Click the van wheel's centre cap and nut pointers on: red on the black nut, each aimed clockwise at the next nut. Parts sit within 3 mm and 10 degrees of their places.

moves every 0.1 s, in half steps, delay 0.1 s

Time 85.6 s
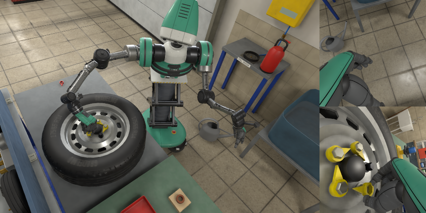C548 R430744416495592461599500485013t515526624i515562626m507545562r490543555l477542550e434690513 L654760423495582443435454440096t515512623i521394624m504394625r487393622l472396602e610746506

R500516500
R500510500
R500504500
Rt500517496i503482494
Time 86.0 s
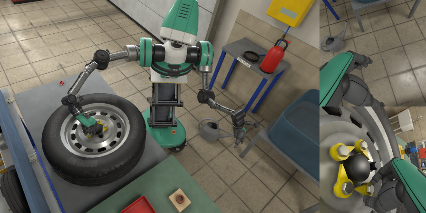C548 R431747416495592461599500485013t515526624i515562626m507545562r490543555l477542550e434691513 L654760423495582443435454440096t515512623i521394624m504394625r487393622l472396602e610746506

Rt501520494i504479492l501500501
Rt501523493i504476491
R499506501t502530490i505471487
R499514501t504538484i508464481
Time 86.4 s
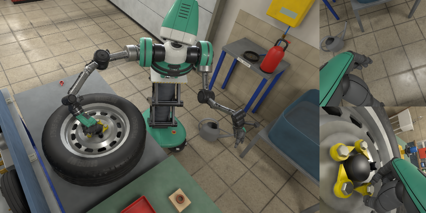C548 R431747416495592461599500485012t515526624i515562626m507545562r490543555l478542551e434692513 L654760423495582443435454440096t515512623i521394624m504394625r487393622l472396602e610746506

R499526499t504540482i508462478
R499532499t505540482
R499538499503500500500i508462479
R499538499
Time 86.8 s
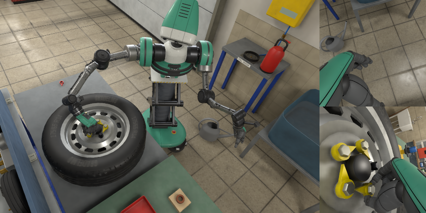C548 R431748417495592460599499485011t514526624i515561625m507545562r490543555l478542551e434692513 L654759424495582443435454440096t515512623i521394624m504394625r487393622l472396602e610746506

R496534499
R496520499
R497506497
R499498499
